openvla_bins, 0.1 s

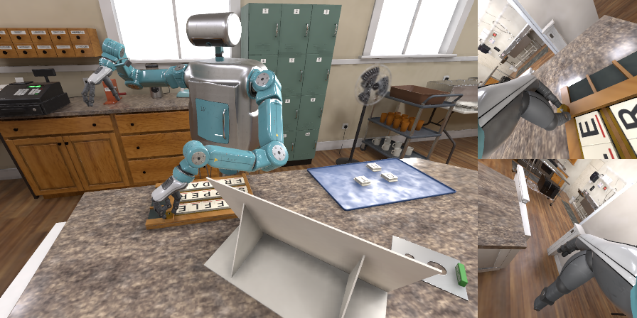R -577 -250 942, 0 88 48, -57 39 -72, 96, tips 15 -12 123, 21 106 124, 4 106 125. L -224 174 703, 0 88 48, 88 -23 42, 8, tips 21 -31 124, 15 -63 125, 7 -45 62. Base. Camera 542, -1 -88 -48

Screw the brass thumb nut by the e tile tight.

128 128 128 128 128 128 255 128 128 128 128 128 128 128 128 128 128 128 128 128 129 128 0 128 128 128 128 128 128 128 128 128 128 128 128
